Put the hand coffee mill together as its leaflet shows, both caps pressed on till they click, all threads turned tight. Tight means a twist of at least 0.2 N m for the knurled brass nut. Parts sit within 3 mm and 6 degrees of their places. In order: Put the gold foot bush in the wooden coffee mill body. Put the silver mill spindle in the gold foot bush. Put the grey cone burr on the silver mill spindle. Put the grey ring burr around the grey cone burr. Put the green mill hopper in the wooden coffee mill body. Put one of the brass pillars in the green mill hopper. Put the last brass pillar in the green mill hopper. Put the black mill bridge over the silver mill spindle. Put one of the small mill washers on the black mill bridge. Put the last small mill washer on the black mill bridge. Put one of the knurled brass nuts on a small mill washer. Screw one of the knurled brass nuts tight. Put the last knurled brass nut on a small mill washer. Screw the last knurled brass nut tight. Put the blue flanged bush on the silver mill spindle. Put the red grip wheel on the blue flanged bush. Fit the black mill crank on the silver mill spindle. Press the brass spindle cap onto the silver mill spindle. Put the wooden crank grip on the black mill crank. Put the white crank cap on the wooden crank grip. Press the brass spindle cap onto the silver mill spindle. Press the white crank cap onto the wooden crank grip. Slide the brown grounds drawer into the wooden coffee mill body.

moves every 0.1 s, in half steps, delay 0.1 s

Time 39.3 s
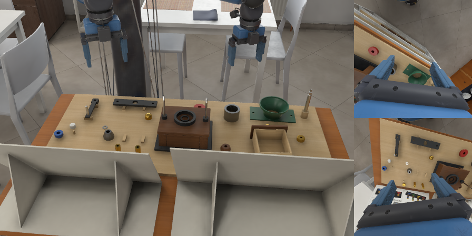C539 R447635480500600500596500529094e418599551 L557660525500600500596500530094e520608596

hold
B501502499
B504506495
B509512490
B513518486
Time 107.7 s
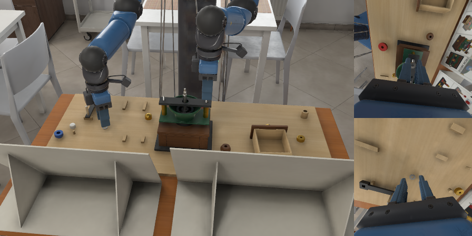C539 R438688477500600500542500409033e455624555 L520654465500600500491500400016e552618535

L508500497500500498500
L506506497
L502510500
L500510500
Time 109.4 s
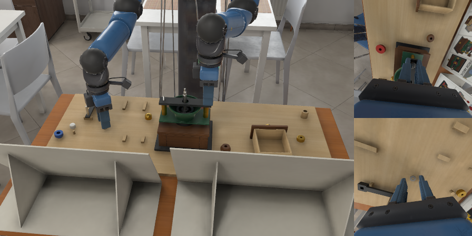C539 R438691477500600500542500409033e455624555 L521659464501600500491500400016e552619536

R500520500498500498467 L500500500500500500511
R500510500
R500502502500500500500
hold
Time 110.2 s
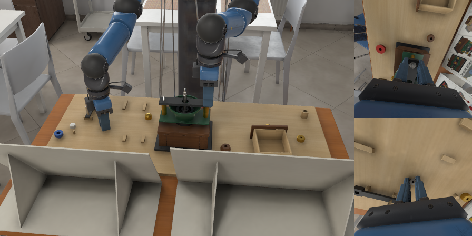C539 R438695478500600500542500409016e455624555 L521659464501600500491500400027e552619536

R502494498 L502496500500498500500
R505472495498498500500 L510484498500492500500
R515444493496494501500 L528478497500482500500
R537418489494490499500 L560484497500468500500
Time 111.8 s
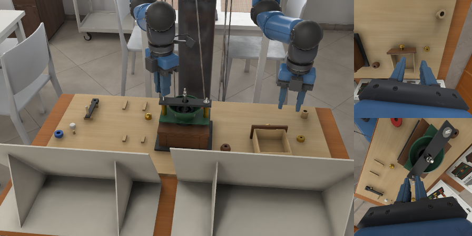C539 R488653468499600499564500423016e470618543 L584664462500600500598500480039e572622540

L561560501498434498500
L545580502500436500500
L529588501500444500500
L514574500500462498500
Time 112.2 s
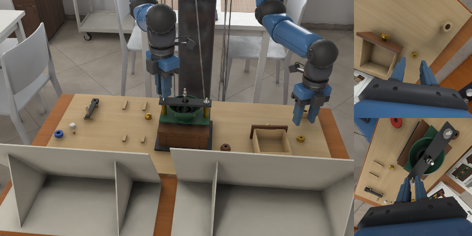C539 R489654468500600500564500423016e471618542 L596679462500600500596500530039e577621540

L504550499500480498500
R498500500 L498522500
hold
hold
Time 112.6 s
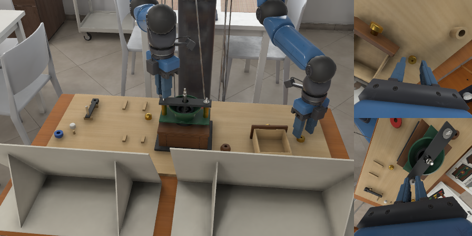C539 R489654467500600500564500423016e471618542 L597688462500600500591500542039e577621539

L500500500
hold
L500500500
hold
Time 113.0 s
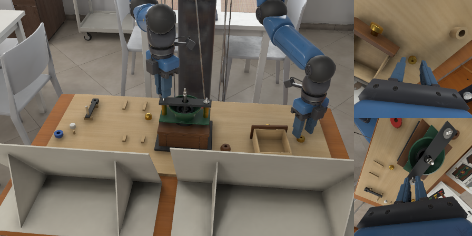C539 R489654468500600500564500423016e471618542 L597688462500600500591500542039e577621539

R500502500
R502504500
R502508500
R500510500
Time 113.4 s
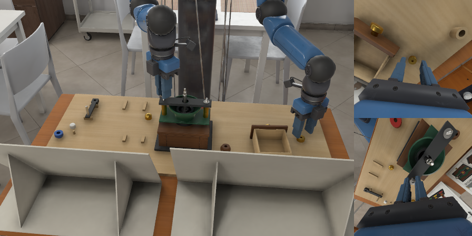C539 R489655467500600500564500423016e471618542 L597688462500600500591500542039e577621539

R500510500
R500510500
R500512500
R500512500
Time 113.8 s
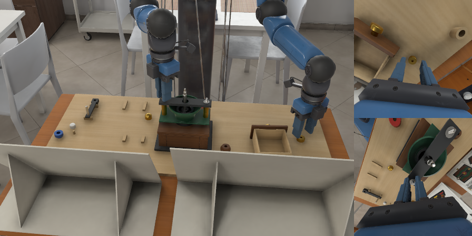C539 R489658467500600500564500423016e471619543 L597688462500600500591500542039e577621539

R500510500
hold
hold
L500516498
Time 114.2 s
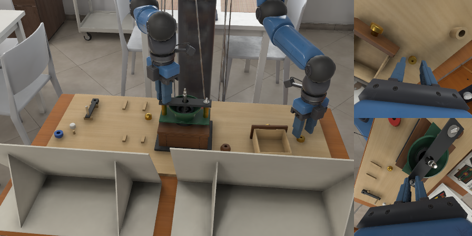C539 R489659467500600500564500423016e470619543 L597688462500600500591500542039e577621539

L499530496498498502500
L500530498
R500500500500500500511 L500522500500500500461
L500512500
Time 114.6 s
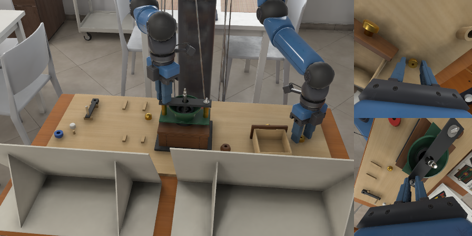C539 R489659467500600500564500423016e470619543 L597694462499600500590501543039e577621538

hold
hold
hold
hold
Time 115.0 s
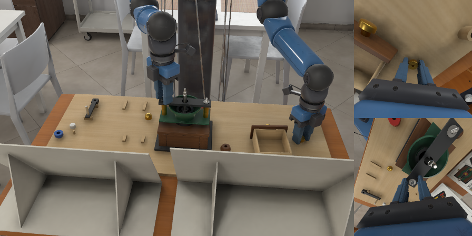C539 R489659467500600500564500423027e471619543 L597695462500600500590500543025e577621538

R498498500 L500494500
R493488495500496500500 L498474498498500500500
R481480487500490500500 L493448495496498501500
R458482471500480500500 L471428487494496501500
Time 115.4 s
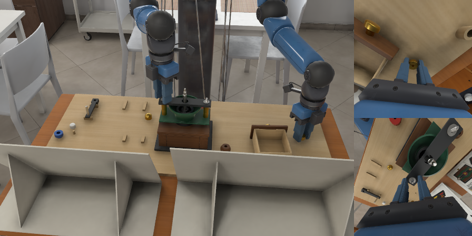C539 R488658466500600500565500424027e470619543 L596691461500600499590501543024e577621539

R433494455500472500500 L447418477494496501500
R415504446500464500500 L426422470496494501500
R406510441500458500512 L412430471496492501500
R402516442500456500500 L401438479498492500500
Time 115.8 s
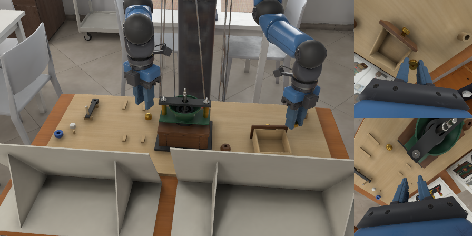C539 R472657456500600500581500442027e466615536 L584674456499600494588503547024e574621539

R403518444498456500500 L396444486500490502500
R404520448498456500500 L393450492500490502500
R404524450498460502500 L392454501500490502500
R409526455498466502500 L390460511502490502500
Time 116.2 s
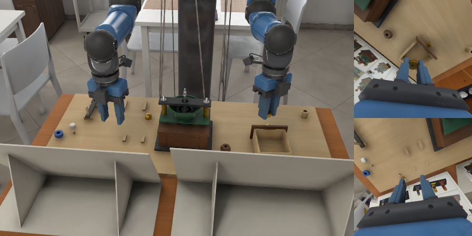C539 R448662443500600500597500475039e455605522 L557661454500600494584504554024e565620535

R420528463498470500500 L389462517504490501500
R447530477498480500500 L391466525506490501500
R476528490498490500500 L394472533506490501500
R493516497 L405480537504490501500
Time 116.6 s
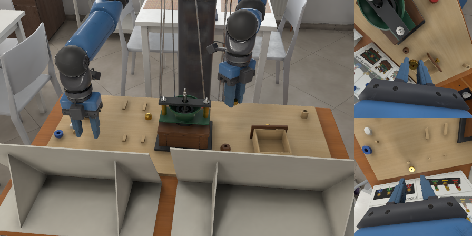C539 R436668437501600500600499491039e450598516 L536654458500600497580502560024e558618533

L421486536504492501500
R502498502500500502500 L448500527
L474512515502498500500
L493512505
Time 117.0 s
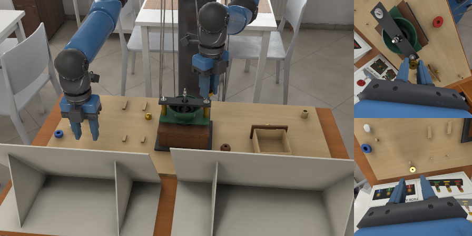C539 R436669437500600500600500492039e449597515 L521653465500600499577500563024e552618534

hold
L500500500
hold
hold
L500500502
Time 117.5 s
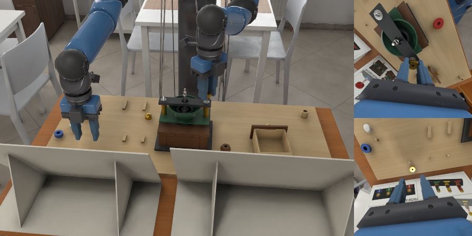C539 R436670437500600500600500491039e449597515 L520654465500600500577500564024e552618535

L498504500
L498508500
L500510500
L500510502
